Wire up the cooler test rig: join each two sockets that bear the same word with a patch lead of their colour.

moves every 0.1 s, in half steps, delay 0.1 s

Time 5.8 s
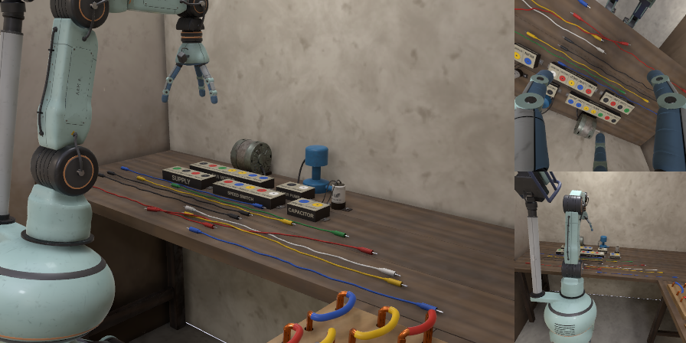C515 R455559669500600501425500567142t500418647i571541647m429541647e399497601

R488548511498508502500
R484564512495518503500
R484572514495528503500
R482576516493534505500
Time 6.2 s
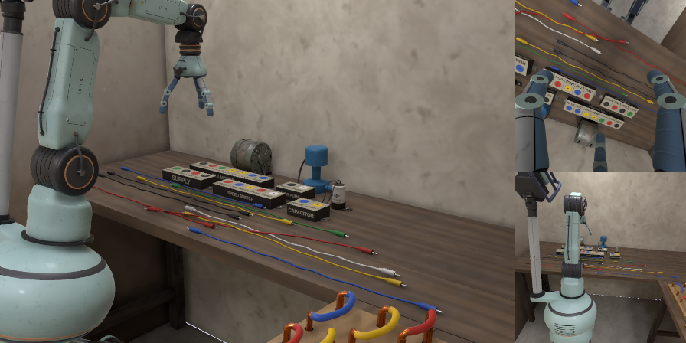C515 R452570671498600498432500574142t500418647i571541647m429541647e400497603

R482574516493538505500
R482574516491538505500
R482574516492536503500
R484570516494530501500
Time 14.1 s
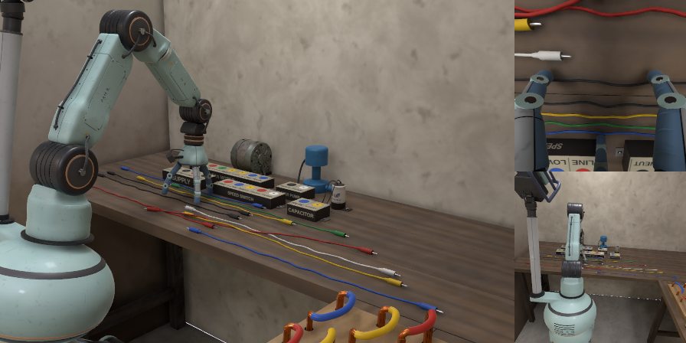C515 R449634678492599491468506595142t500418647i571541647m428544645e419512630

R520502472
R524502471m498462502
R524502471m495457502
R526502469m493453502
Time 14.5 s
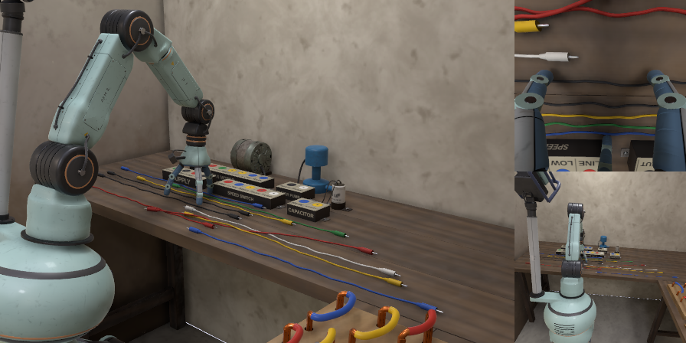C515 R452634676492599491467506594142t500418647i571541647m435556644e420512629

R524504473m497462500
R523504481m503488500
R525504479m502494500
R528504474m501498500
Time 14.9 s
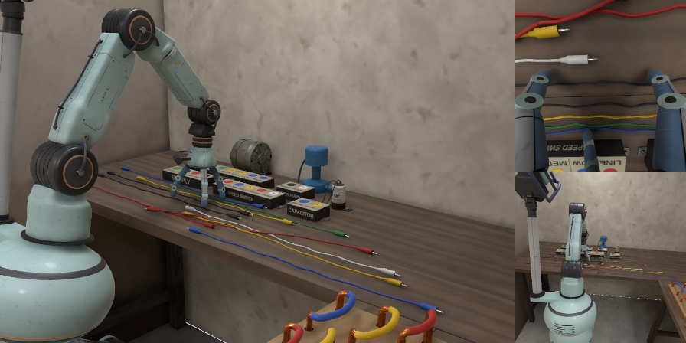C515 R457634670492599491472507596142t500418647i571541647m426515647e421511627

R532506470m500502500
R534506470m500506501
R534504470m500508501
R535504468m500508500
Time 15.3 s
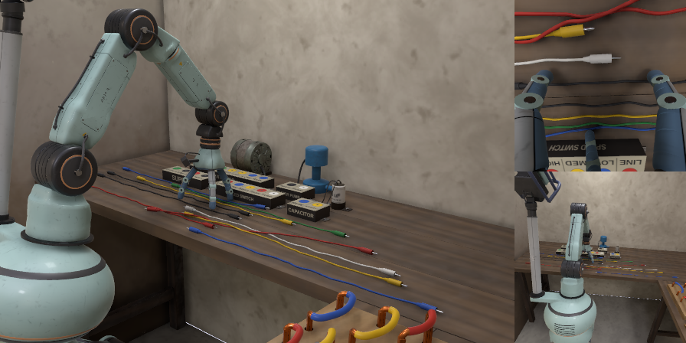C515 R464634664493599491473507596142t500418647i571541647m426522647e423511626

R535506468m500506500
R534506470m500505500
R534504470m501504500
R535504468m502503500
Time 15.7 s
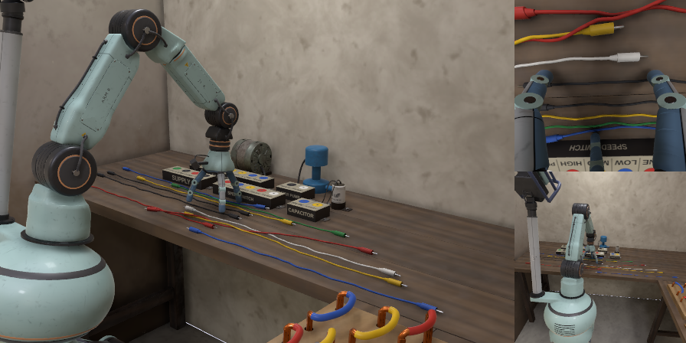C515 R471634658492599491473507596142t500418647i571541647m424533647e426512624

R535504468m502502500
R535504468m501499500
R532502472m502499501
R528502474m503499501
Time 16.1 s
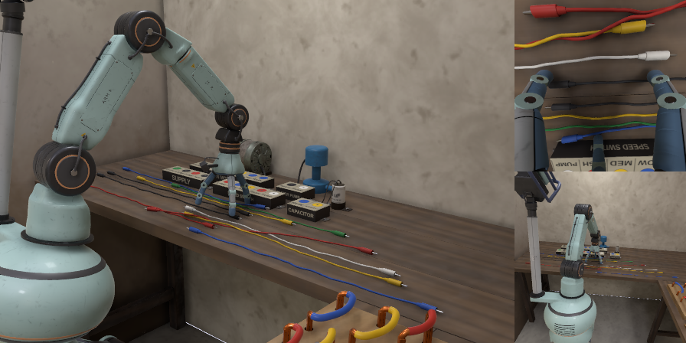C515 R478634651492599491473507596142t500418647i571541647m425538646e429513622

R525502477m504499501
R521502479m504500501
R519504480m504499502
R515504482
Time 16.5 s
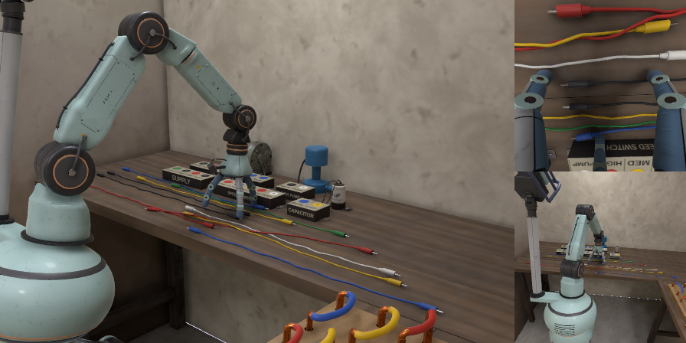C515 R483634647492599491473507596142t500418647i571541647m428541646e431514621

R511502481498502502500
R505502480
R498504482
R493504481m503495502
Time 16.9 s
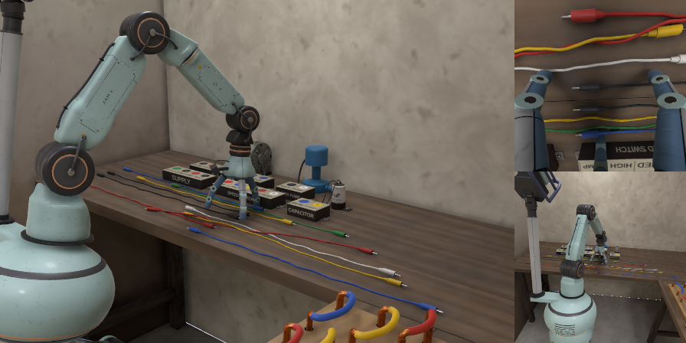C515 R485634643492599491474507596142t500418647i571541647m428543646e432513619

R489502480
R485502480m504495502
R481504479m505495502
R477504477
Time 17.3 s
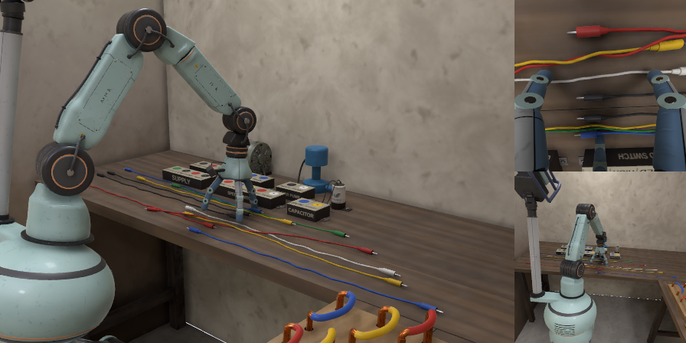C515 R482634639492599491474507596142t500418647i571541647m427541646e431512618

R474502472m506496503
R479498477m507496503
R489490490m507496503
R498476500m506498502
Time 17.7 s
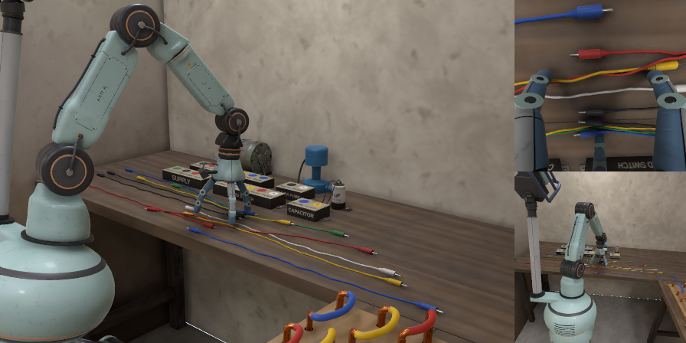C515 R478633634492599490474507596142t500418647i571541647m430539647e427509615

R505460505m501501501
R503454505m497503499
R502456502m496503498
R502466502
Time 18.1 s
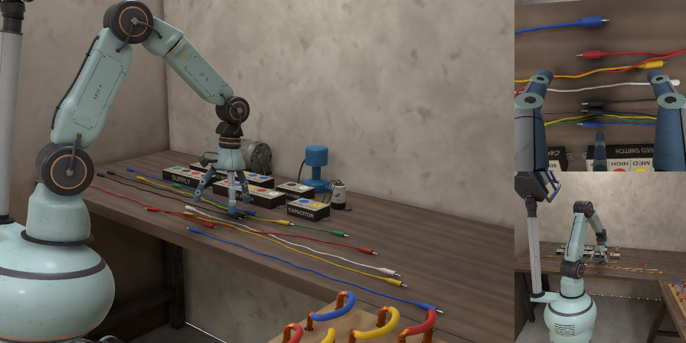C515 R478625635491599490474508596142t500418647i571541647m431539648e424507614

R502484500
hold
R500500500
hold
hold
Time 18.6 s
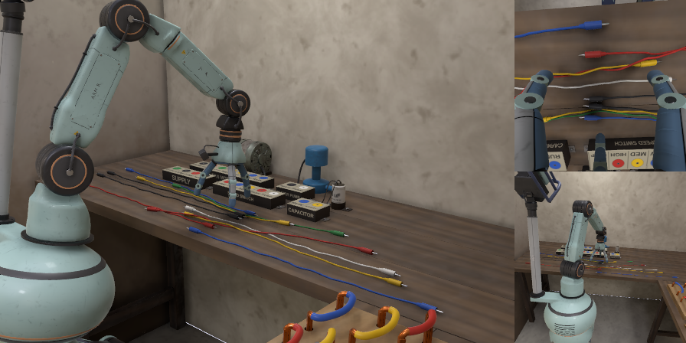C515 R478622635491599490474508596142t500418647i571541647m429541646e422506613

hold
R518494504498512498500t500511500i491495500m510494500
R531488508497528495500t500512500i490494500m511494500
R527492508497548492500t500511500i491495500m510494500
R518496504496564487500t500507499i491495499m509495499
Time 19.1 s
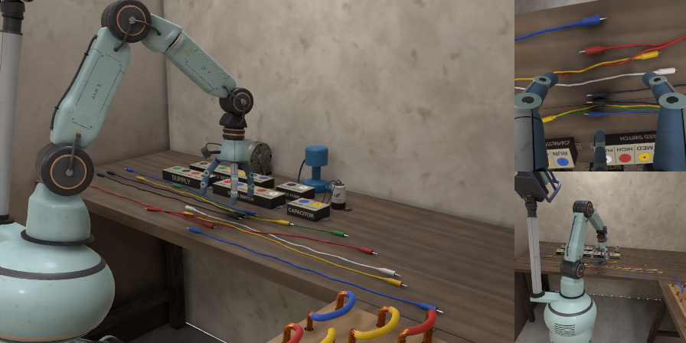C515 R482620636492599489484509598129t500427647i563536647m438536647e423507613

R512498504496572487500t500506500i491495500m510494500
R510500503498574488500t500505500i491495500m510494500
R510500501498576488500t500506500i490494500m511494500
R510500501498574488500t500507500i490494500m510494500
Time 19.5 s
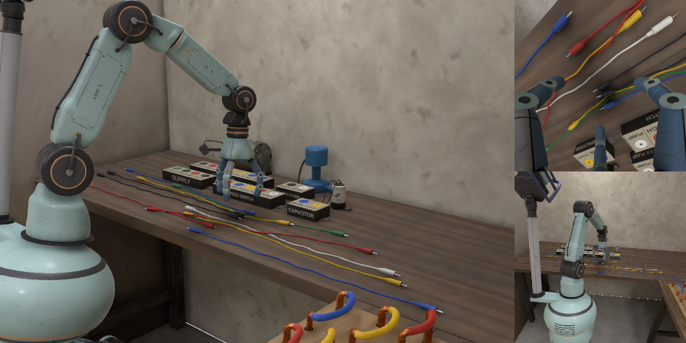C515 R485620637495599490537511592106t500436647i553530647m449529647e423507613

R510500503500574488500t500508500i490494500m510494499
R510500503500574488500t500508500i490494497m510494495
R510500501500574488500t500509500i490494493m510494491
R510502503502576486500t500509500i490494490m512493488
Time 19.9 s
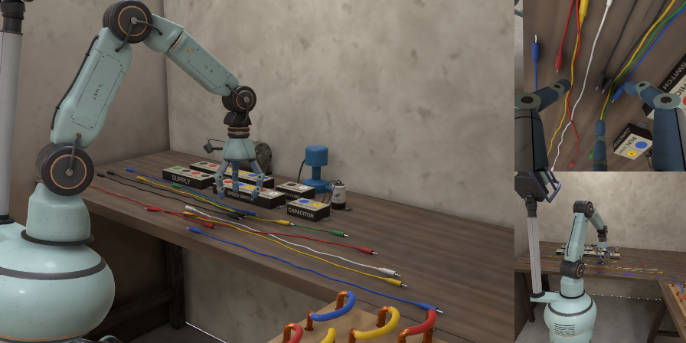C515 R487620637499600491581506559081t500445647i540523646m462522645e423507613

R510502503504576486500t500510497i489494489m510494491
R510502503504576488500t500512492i490494492m509495495
R512504502504574488500t500512489i491495496m508496498
R514506502506570489500t500512490
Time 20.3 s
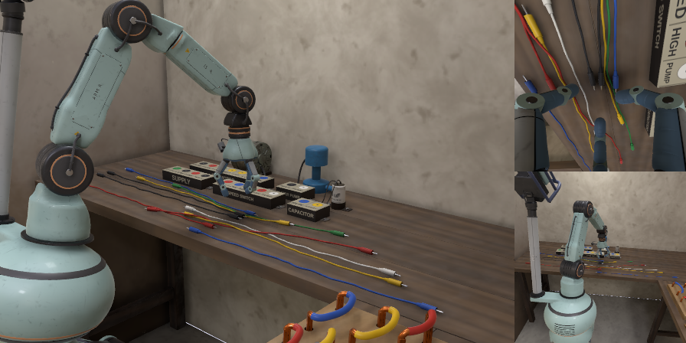C515 R490620638503600492600497506051t500459643i526515634m475514633e423507613

R520512505505548493500t500510494i495497500
R523516507503524496500t500507497
R518512504500508498500t500506499
Rt500505499
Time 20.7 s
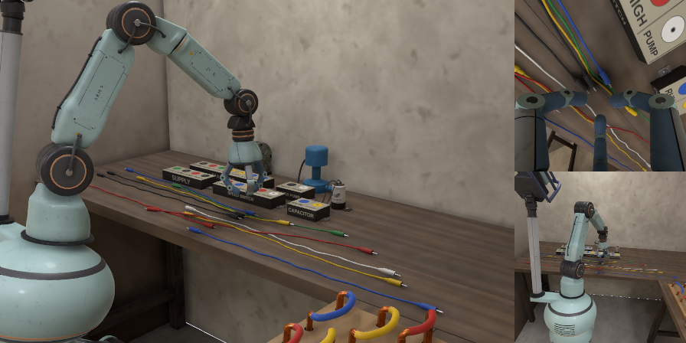C515 R494623639506600494595492468032t500472633i520511633m481512632e426508614

Rt500494501i499499499m501499500
Rt500502500i500500499
Ri500501500
Ri500501500
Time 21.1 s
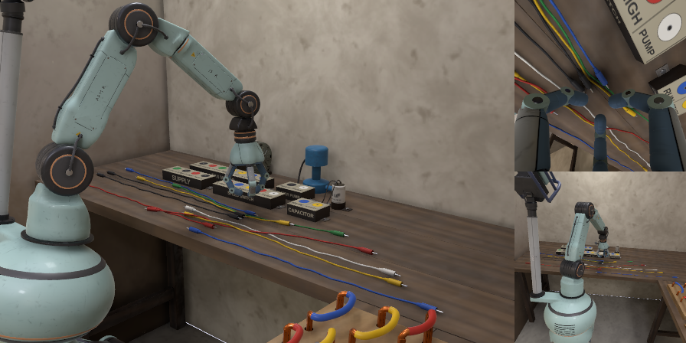C515 R495623639507600493594492468031t500473633i519510632m481511632e427509615

Rm499500500
hold
R500502502i500499500m500500501
R496520512t500503498i497498498m504498498
R493538523498496500500t500503500i498498500m503499500
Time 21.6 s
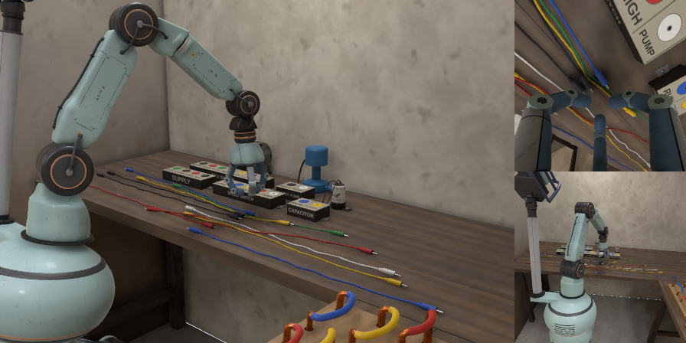C515 R495623639507600493594492468028t500478633i519511632m481511632e427509615

R490546527498494500500t500503498i496498498m504498497
R491546523498494500500t500501501i500500501m500500501
R494538513t500502499i497498499m504498499
R497530506500498500500t500499501i501501501m499501501
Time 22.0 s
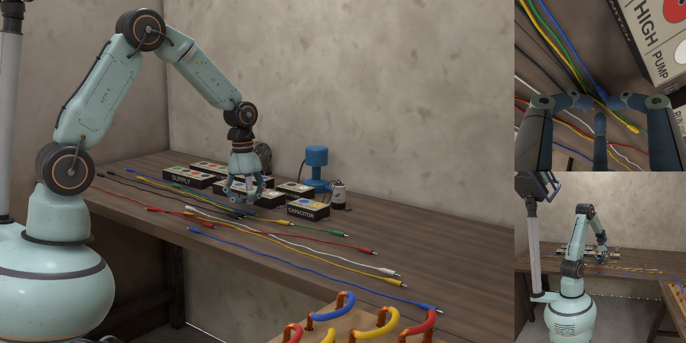C515 R493633644507599492595491471021t500481632i516509631m485509631e430512619

R500524502t500500501i501500501m499501501
R502518502
R504516503
R504514503
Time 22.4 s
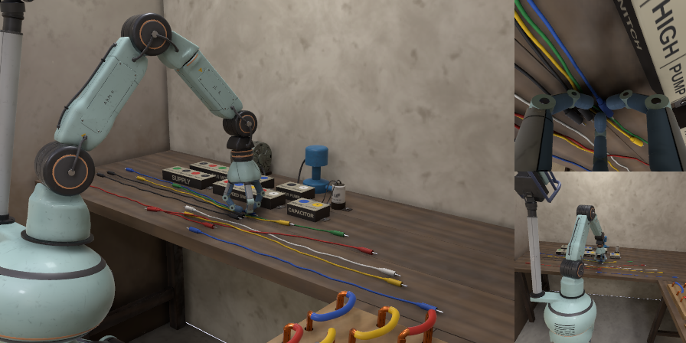C515 R492638645507599492596491472021t500481633i516509632m484510632e433515621

R504510503
hold
Rt500499502
hold
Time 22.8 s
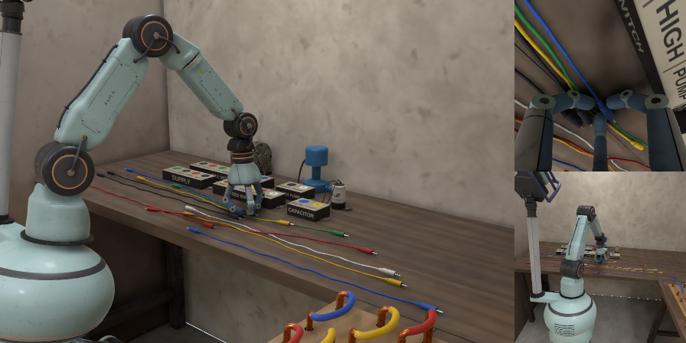C515 R493639645507599492596492472021t500482631i516509632m484510632e434515621

hold
Rt500498502i496498500m504497500
hold
Ri496498500m504497500
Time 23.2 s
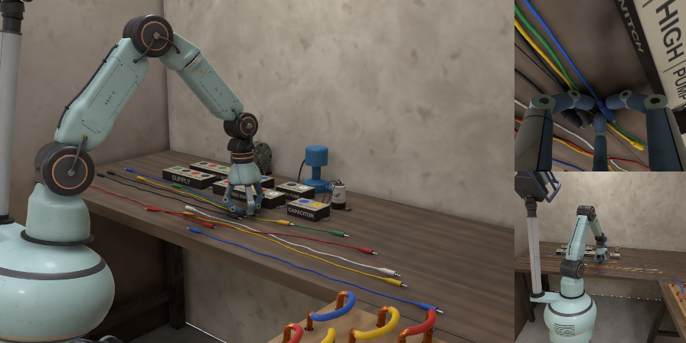C515 R493639645506599492596492473019t500481631i515508632m485509633e434515621

Ri499500500m501499499
Rt500503499i495498497m506497496
Rt500507498i491495494m510494493
Rt500509496i488494491m513492490
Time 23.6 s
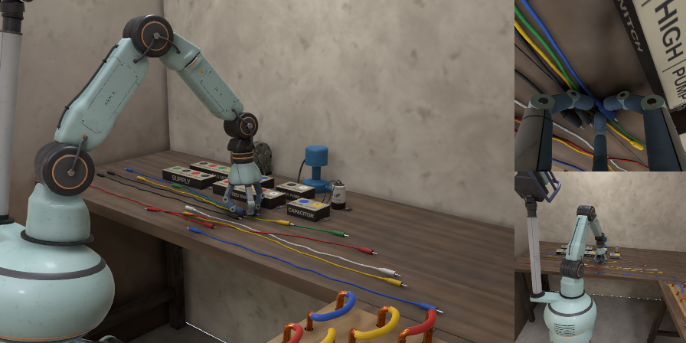C515 R493639645507599492596492472016t500482630i512507632m486508632e434515621

Ri489494492m512494492
Rt500507498
Ri490493493
Ri489493493m511498493
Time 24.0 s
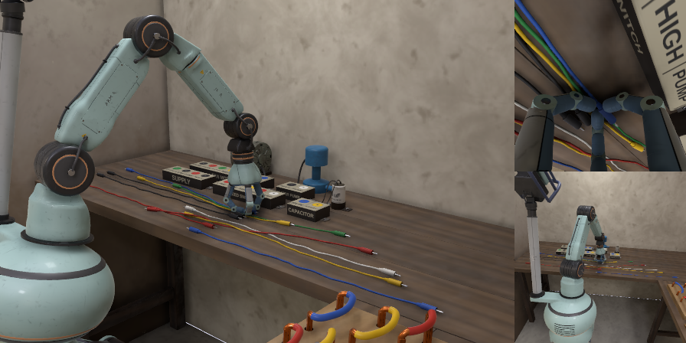C515 R493639645507599492596491472010t500485629i511507630m488502630e434516621

hold
R502502498t500507497m512498493
R502498498
R502492498
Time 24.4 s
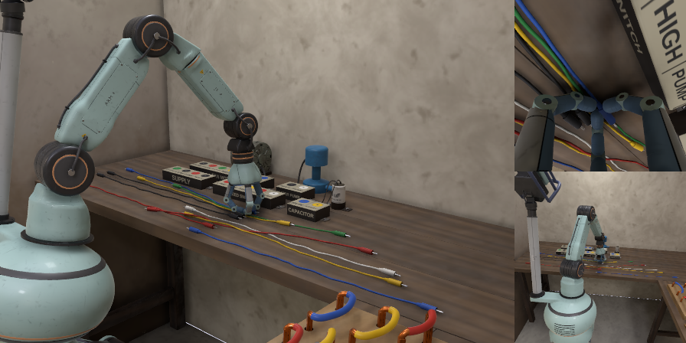C515 R493639645507599492596491472010t500486630i510507631m488502631e434515621

R500484500
R500478500t500507497i488491493m513498493
R500478500
R500480500
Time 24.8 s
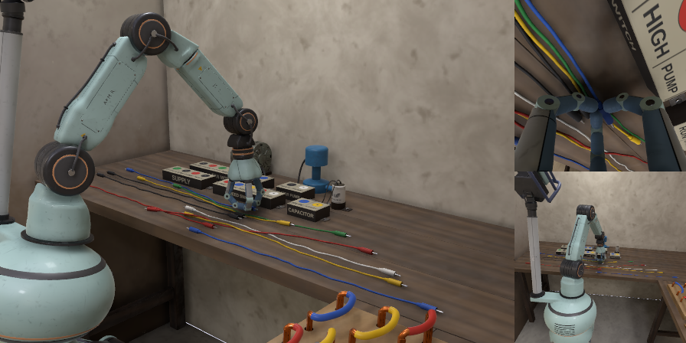C515 R493636645507599492596491472007t500488630i510508631m489500631e432514620

R500482500t500507496i487490491m513499492
R500488500
hold
hold
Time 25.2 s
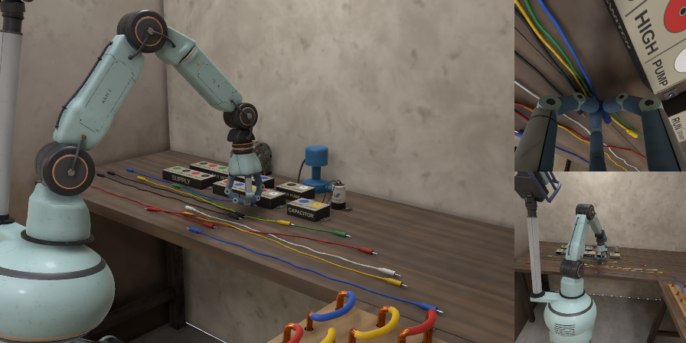C515 R493632645507599492596491472006t500489631i509508632m490498631e431513619

hold
R493480509
R483458520
R469444534505502509500
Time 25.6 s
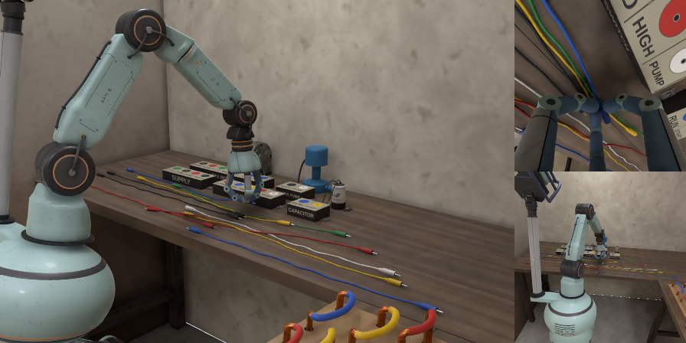C515 R492629647507599492596491472006t500489631i509508632m490498631e430512619

R459444547509506521500
R447454561517508535500
R440466572526510544500
R437480574536508547500
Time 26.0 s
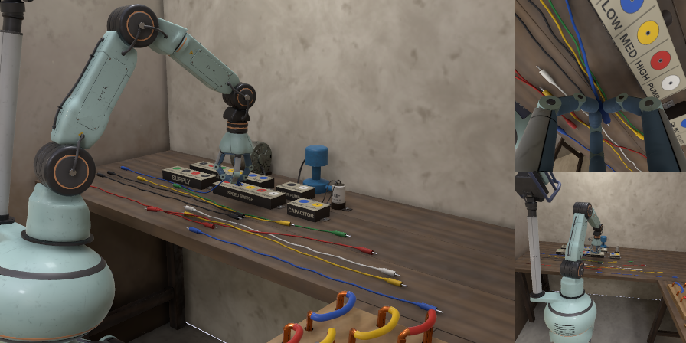C515 R481619658489599502594511468006t500489631i509508632m490498631e425509618

R444490573542504546500
R455494579548502545500
R473496581553502540500
R505500583556502534500
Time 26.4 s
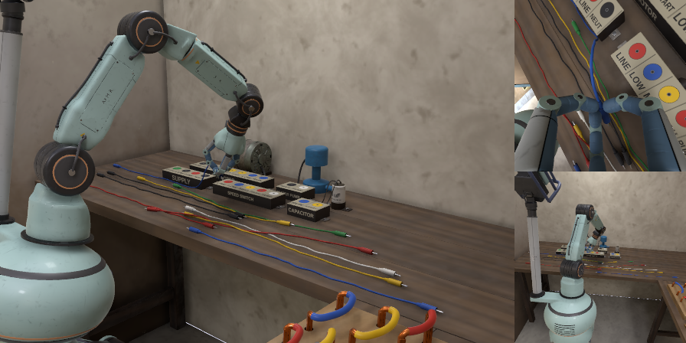C515 R469616676458585532583550475006t500489631i509508632m490498630e431513620

R535504584552500529500
R550510576540500520500
R550516561523502509500
R535526539512502504500
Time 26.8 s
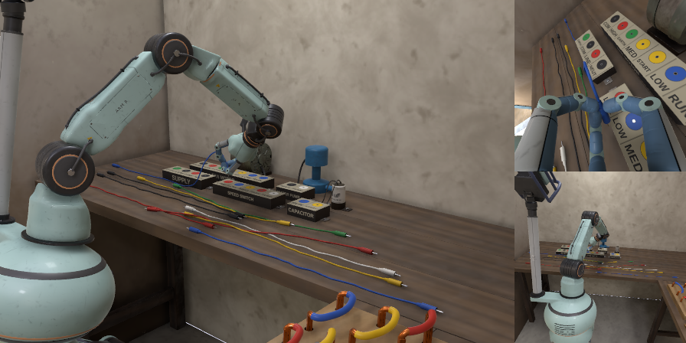C515 R476616693445562555572569495006t500489631i509508632m490498630e445526625

R520532519
R509522507
hold
hold
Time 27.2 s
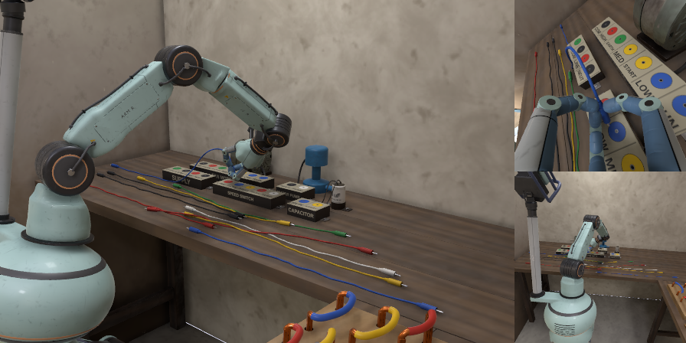C515 R479621698444560557571570496006t500489631i509508632m490498630e450534628

hold
hold
R505506497509490491500
R507510493519480482500
R502510498514486486500
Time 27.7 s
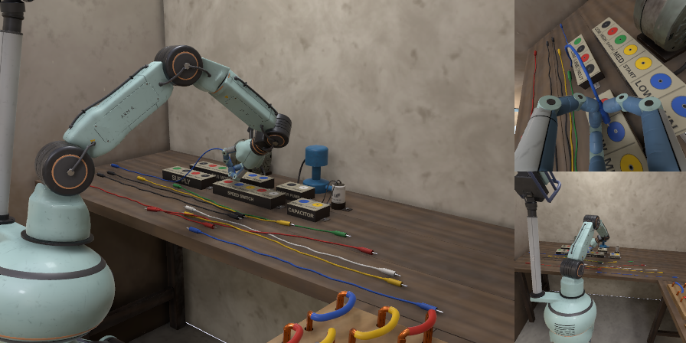C515 R480621697444560557573568500006t500489631i509508632m490498630e451534628

R497506506
R493506509
R495508507
hold
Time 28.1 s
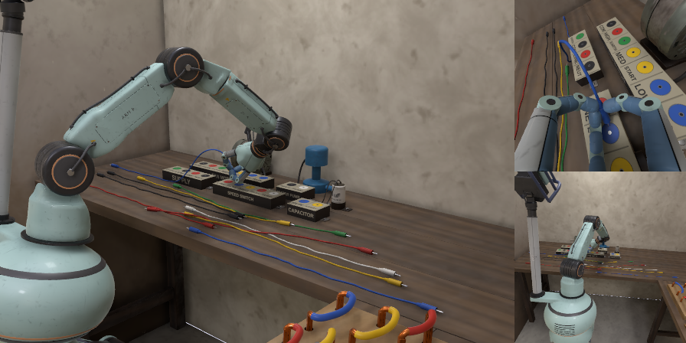C515 R479623698444560558577563509006t500489631i509508632m490498630e451535628

R498502502
hold
hold
hold
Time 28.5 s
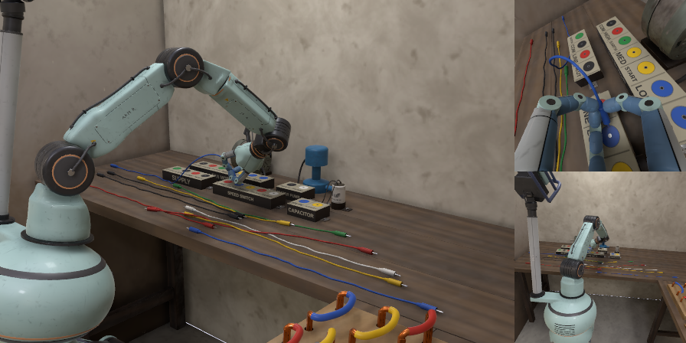C515 R479624698444560558577563509006t500489631i509508632m490497630e451535629

hold
hold
hold
hold
R500500500
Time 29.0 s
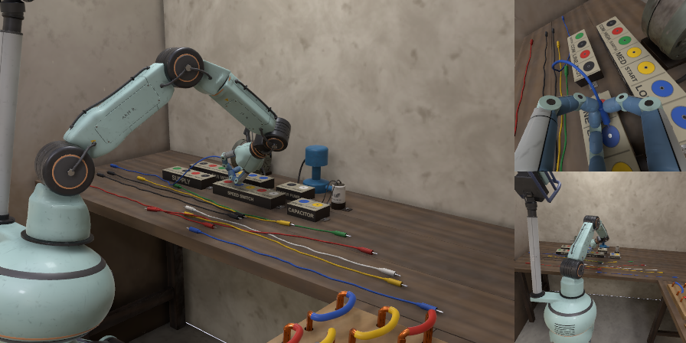C515 R479624698444560558577563509006t500489631i509508632m490497630e451535629

R503500496
R503498494
R505500495
R505500495
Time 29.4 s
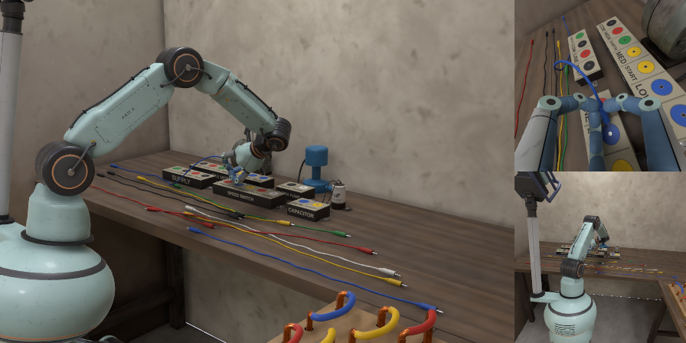C515 R479623698444560558577563509006t500489631i509508632m490497630e451535629

R505502493
R505502493
R505502495
R503504496
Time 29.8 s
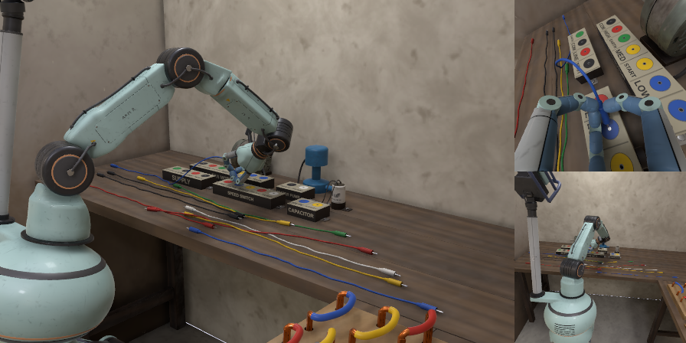C515 R480623696444560558577563509006t500489631i509508632m490497630e452535628

R502504498
R502502498
R503500496500500498500
R505500493501502494500
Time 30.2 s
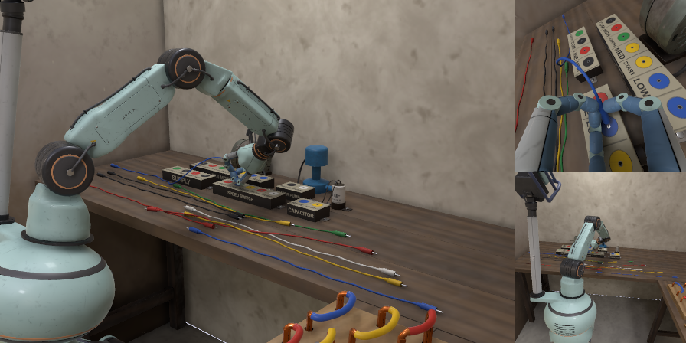C515 R481624696445560558577563509006t500489631i509508632m490497630e452536628

R508498489501504494500
R508498485501504494500
R510498485501504494500
R510500485499506494500
